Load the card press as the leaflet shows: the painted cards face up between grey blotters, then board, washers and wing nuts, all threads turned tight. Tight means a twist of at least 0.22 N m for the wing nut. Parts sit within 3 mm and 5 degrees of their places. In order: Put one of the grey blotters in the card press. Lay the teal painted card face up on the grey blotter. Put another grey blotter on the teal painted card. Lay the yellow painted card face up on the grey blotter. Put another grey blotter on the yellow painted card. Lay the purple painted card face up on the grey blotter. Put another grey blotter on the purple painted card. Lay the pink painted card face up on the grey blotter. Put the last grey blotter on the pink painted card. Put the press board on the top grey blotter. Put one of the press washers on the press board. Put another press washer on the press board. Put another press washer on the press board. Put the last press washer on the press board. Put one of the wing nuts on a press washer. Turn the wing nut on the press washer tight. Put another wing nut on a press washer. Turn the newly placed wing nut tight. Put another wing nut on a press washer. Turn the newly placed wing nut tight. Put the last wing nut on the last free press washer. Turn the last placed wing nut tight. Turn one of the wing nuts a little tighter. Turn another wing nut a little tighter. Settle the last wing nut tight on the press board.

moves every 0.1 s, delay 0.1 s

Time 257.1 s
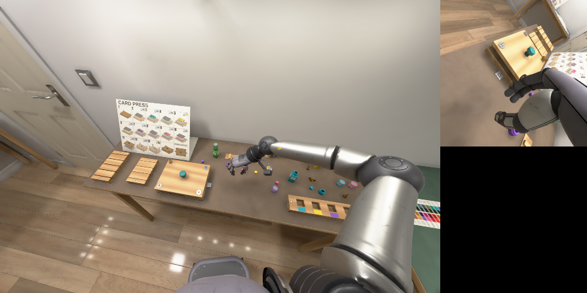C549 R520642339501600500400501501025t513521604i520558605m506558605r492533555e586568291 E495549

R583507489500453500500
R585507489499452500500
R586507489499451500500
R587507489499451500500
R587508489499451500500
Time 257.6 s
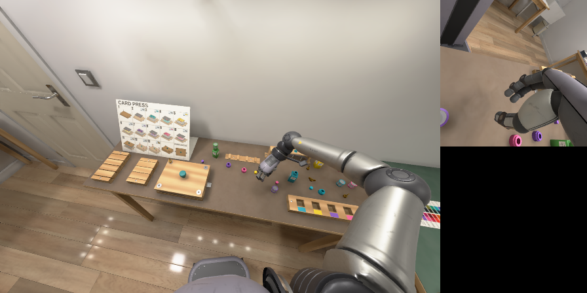C549 R551645336500600501417501444025t513520604i520558605m506558605r492533555e590572287 E495549

R587508489499451500500
R587508489500451499500
R587507489500451499500
R587507489500451498500
R587507489500451498500
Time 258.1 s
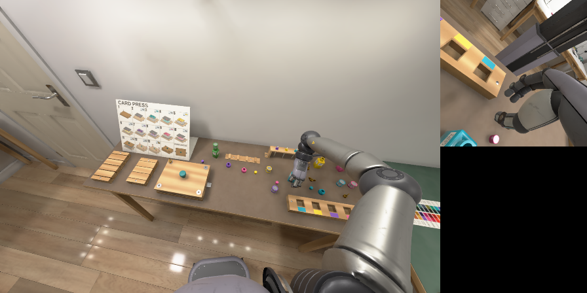C549 R585649332499600501468500405025t513520604i520558605m506558605r492533555e589574288 E495549

R588507489500451498500
R588507489500451498500
R588507489500451499500
R587507490500451499500
R583507490500453498500
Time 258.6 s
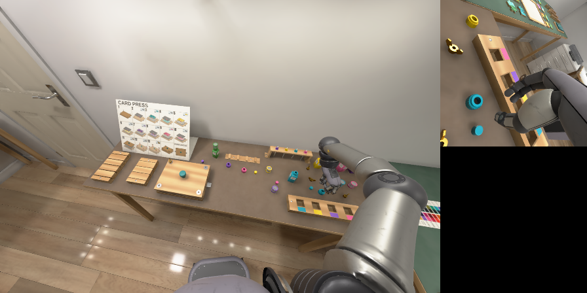C549 R618652328499600501531501405025t513520604i520558605m506558605r492533555e591575286 E495549

R575507491500457498500
R556509494500467498500
R537512496500478498500
R518510499
hold
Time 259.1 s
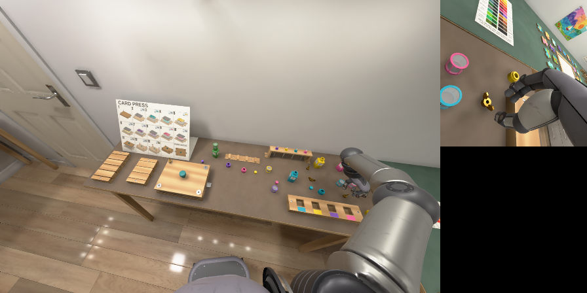C549 R645656325499600500574501432025t513520604i520558605m506558605r492533555e594578281 E495549

hold
R500500500
hold
hold
R499507500500501500500
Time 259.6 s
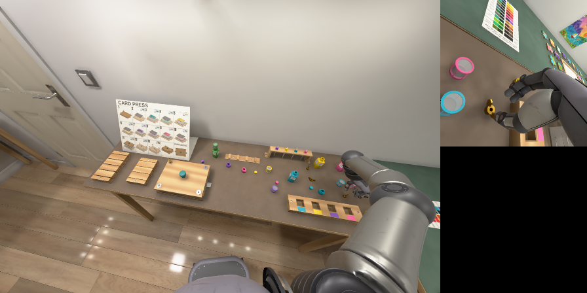C549 R647658325500600500577500436025t513520604i520558605m506558605r492533555e594579281 E495549

R498514499500503500500
R498520499500504500500
R498523499
R499522499
R499519499
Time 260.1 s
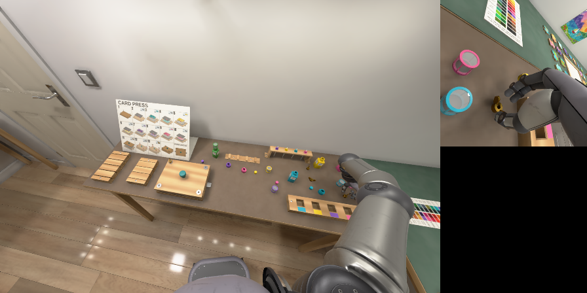C549 R647664325500600500574500433025t513520604i520558605m506558605r492533555e591584284 E495549

R499513499
hold
hold
Rt500505500i500496500m500495500
Ri500495500
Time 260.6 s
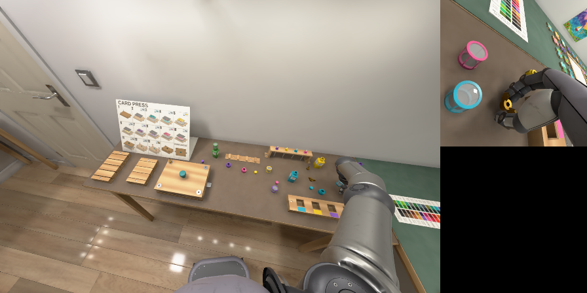C549 R647668325500600500574500433025t513520604i520558605m506558605r492533555e588589287 E495549

Rt500505500i500495500m500495500
Rt500505500i500495500m500494500
Rt500505500i500495500m500494500
Rt500505500i500494500m500494500
Rt500506500i500494500m500494500
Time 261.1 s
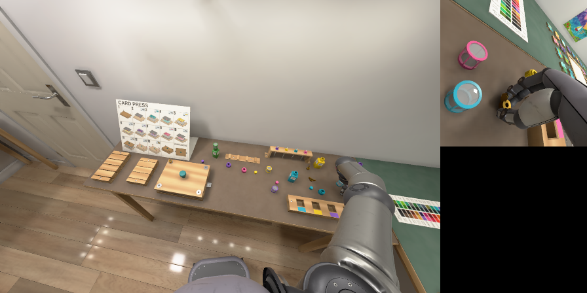C549 R647668325500600500574500433011t513526605i520550606m506549606r492533555e588589287 E495549

Rt500503499i500499499m500498499
Rt500509497i499497498m499497498r500501499
Rt501514495i499495498m499495497r500500498
Rt502517494i499493497m499494496r500500497
Rt502515495
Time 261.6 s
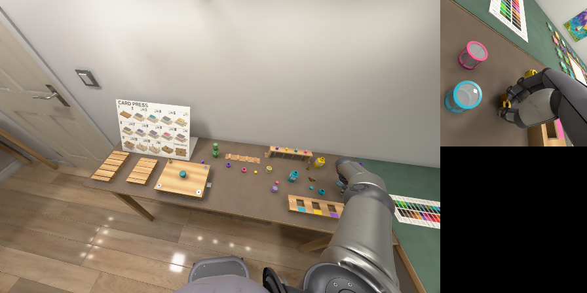C549 R647668325500600500574500433007t513528604i520548606m505547605r492534554e588589286 E495549

Ri498492497m500493497r500500498
Rr500500498
Rr500500498
hold
Rr500500498
R499498499
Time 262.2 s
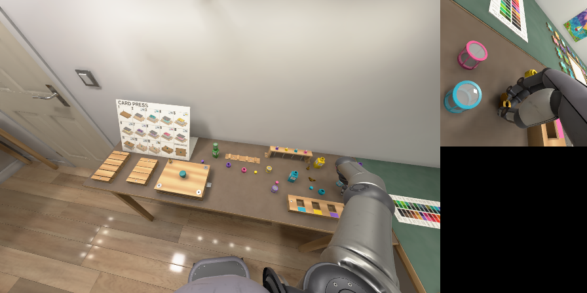C549 R647668325500600500574500433006t513529604i520548605m505546605r492534550e588589287 E495549

R499490499
R498481499r500501499
R491469499
R480464499500499500500
R460466499500497500500m500494497r500501499
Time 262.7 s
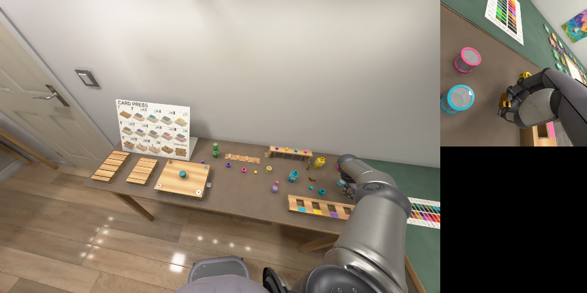C549 R646663325500600500574500433006t513529604i520548605m505546605r492535548e590584285 E495549

R441473499500494500500
R425480500500493500500e519479471
R417485500500492500500
R414487500500492500500
R413489500500492500500
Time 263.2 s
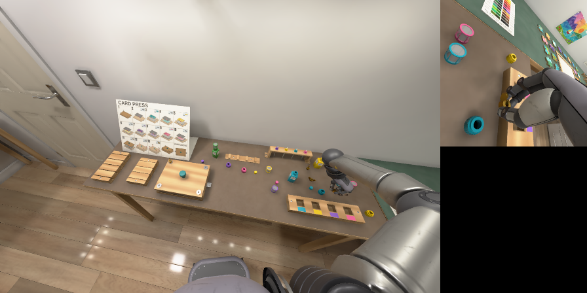C549 R622654325501600500579500439006t513528604i520548605m506546605r492535547e599573274 E495549

R412491500500492501500
R412492500500492501500
R412493499500492501500
R413493499499492501500
R413494499499492500500
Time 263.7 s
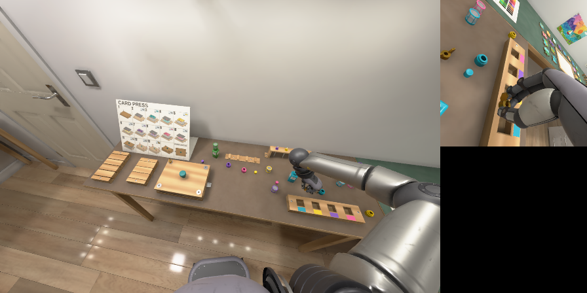C549 R589650325501600501585500448006t513528604i520548605m506546605r492535547e597570277 E495549

R413494499499492500500e470498539
R413495499500492500500e465500540
R413495499500492501500
R414495499500492501500
R414495499500492501500
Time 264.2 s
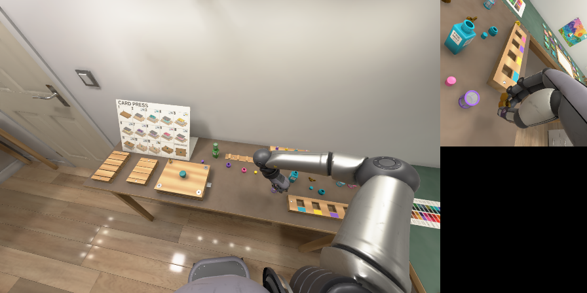C549 R556648325501600501590500457006t513528604i520548605m506546605r492535547e585568292 E495549

R413495499499492500500
R413495499500492500500
R413495499500492500500
R414495499500492501500e429499524
R414496499500492501500e424501519
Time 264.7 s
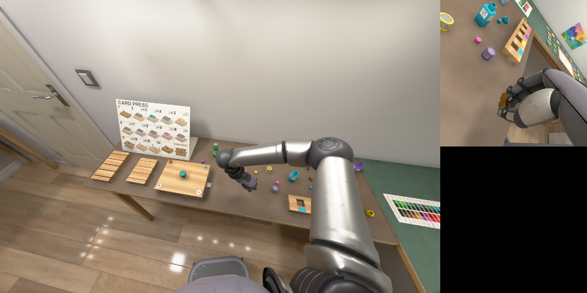C549 R523647325501600500594499467006t513528604i520548605m506546605r492535547e562568307 E495549

R414496499500492501500
R413496499500492500500e419499505
R414496499500493500500e420502498
R419495498500493500500e423503492
R427496498500493501500e434508488
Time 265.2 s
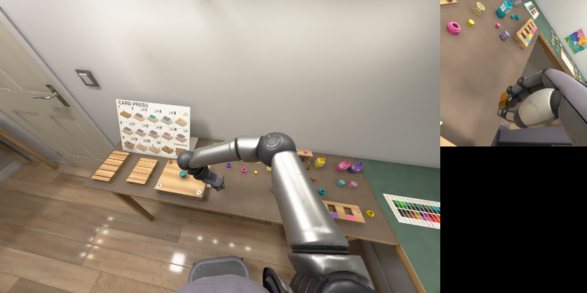C549 R490645325501600500597499477006t513528604i520548605m506546605r492535547e532569311 E495549

R446502498
R466508498
R483508499
R493506500501499500500
hold
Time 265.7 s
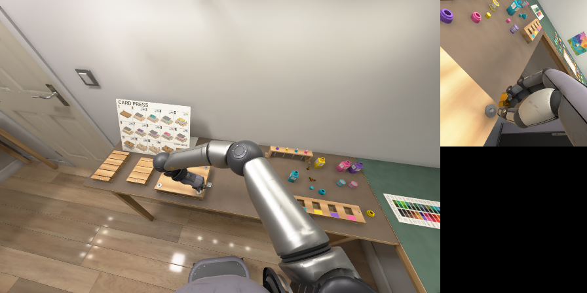C549 R473647324500600500598500482006t513528604i520548605m506546605r492535547e513572308 E495549

hold
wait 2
R501505497499500501500
R502510496498500502500
R503514495
R502514496498500502500
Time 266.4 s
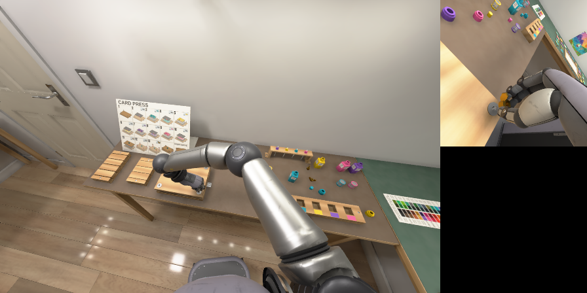C549 R473648324500600499598500483006t513528604i520548605m506546605r492535547e513573307 E495549

R502512497
R500510498
R500508499
R500507499
hold
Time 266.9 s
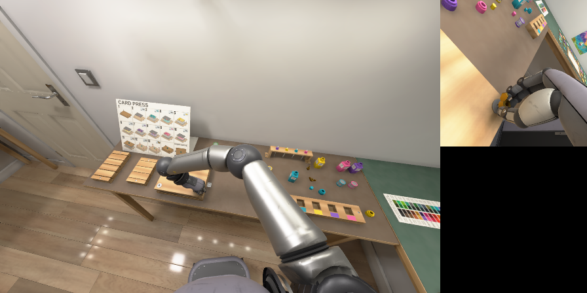C549 R473653323498600498598502482006t513528604i520548605m506546605r492535547e513576307 E495549

hold
R500501499
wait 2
R500501499500510500500
R500501499500522500500
R500501499500541501500
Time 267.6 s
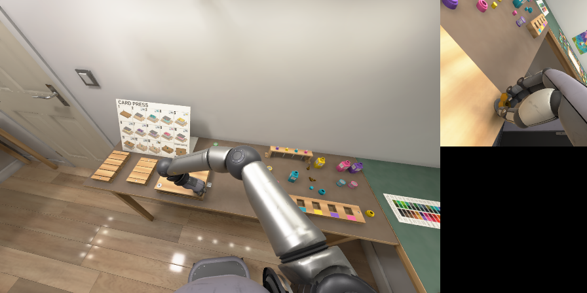C549 R473654323498600498598501481006t513528604i520548605m506546605r492535547e513577307 E495549

R499501499500556501500
R499501499500568500500
R499501499499574500500
R500501499499576500500
R500500500499577500500t502511497i498494498m499495498r500501500
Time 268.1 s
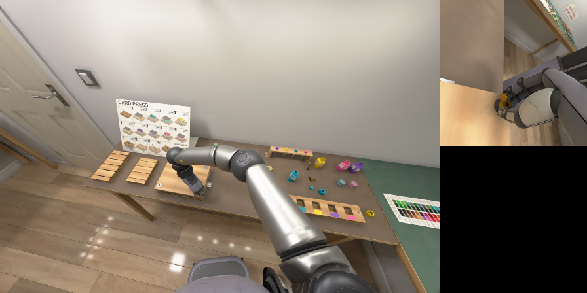C549 R473654323496600500563502423006t512528604i520547605m506547605r492535547e517582308 E495549

R500499499499577499500t501504499i499498499m500498499r500501500
R501497499498577498500t501499500i500501500m500501500r500499500
R501497499498575498500t501498500i500503500m500502500r500499500
R501496499497572499500t501497500i500504500m500503500
R501495498498562500500i500504500m500503500
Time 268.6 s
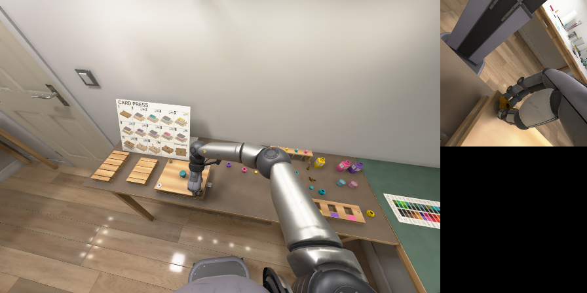C549 R473654323499600502469502405011t511526605i520549605m506549606r492535547e537582311 E495549

R501495497498549501500t500499500
R500496498498532501500m500500499
hold
hold
R499499499
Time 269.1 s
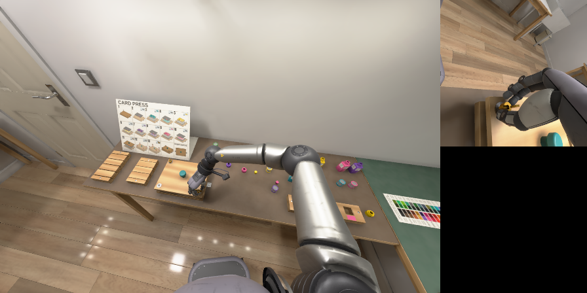C549 R474653323500600500419500441016t512524605i520553605m506552605r492535547e551579310 E495549

hold
hold
R499497500500490500500t500498500i500503500m500503500r500500502
R500494500501478500500r500499505
R500490500501460500500t501499500r500498505
R500488501500446500500r500499505
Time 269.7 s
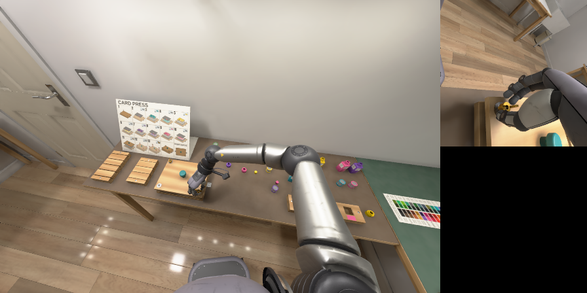C549 R474652323499600500423500437019t512523605i520555605m506554605r492535549e550579310 E495549

R500488501500434499500
R499490501500427499500r500500502
R499493501500423500500
R499496500500421500500m499500500r500500501
R499497500500421499500
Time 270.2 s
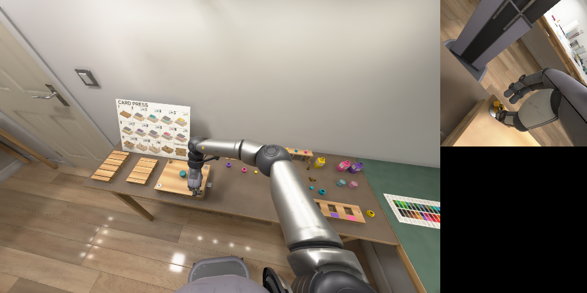C549 R474649324499600501495501400020t513523605i520556605m506555605r492533555e531580311 E495549

R499498501500421499500
R498498501500421499500
R498499501500421499500
R498499500500421499500
R498499500500421499500t500501500
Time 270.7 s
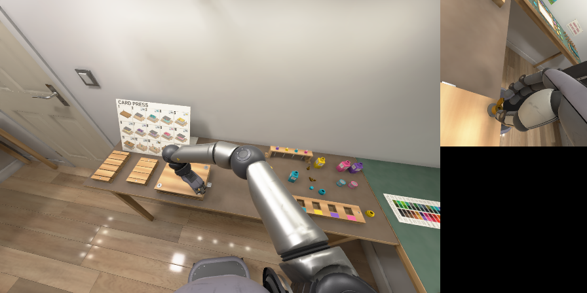C549 R474648324499600500585501447020t513523605i520556605m505555605r492534555e515577308 E495549

R498499499500421499500t500506499i500498500m500498500
R498499499500421499500t500502500
R499499498500422499500t500505499
R499500498500423500500t500499500
R499502497500431500500
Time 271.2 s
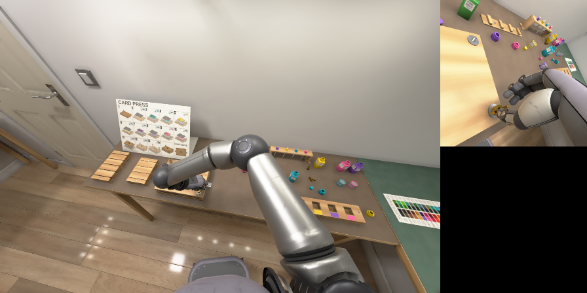C549 R473648325500600501588500548015t513526604i520554605m505554605r492534555e516566308 E495549

R499505497499443500500
R499509497
R499512498500486500500
R499511499500509500500
R500508500500528500500
